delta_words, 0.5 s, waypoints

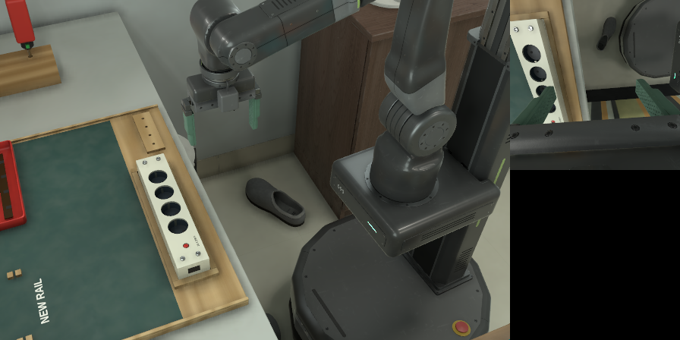R -56 744 846, 0 100 0, 92 0 38, 110. Camera 910, 0 71 71, 100 0 0

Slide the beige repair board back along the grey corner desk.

R left 1 down 1 near 1
